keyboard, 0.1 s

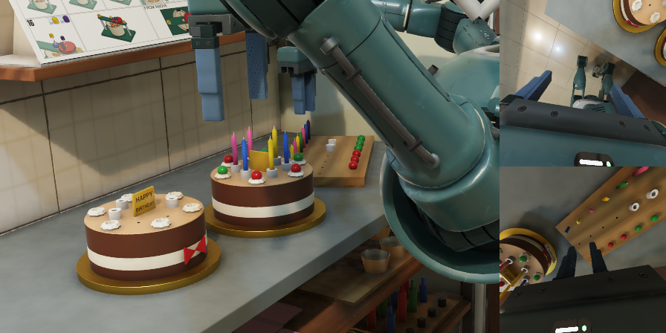R 92 278 1431, 0 100 0, 60 0 80, 26. L -22 139 787, 0 100 0, 39 0 92, 110. Base. Camera 427, -2 27 96, 100 6 0

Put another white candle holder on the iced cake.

R> d10 f10 w19
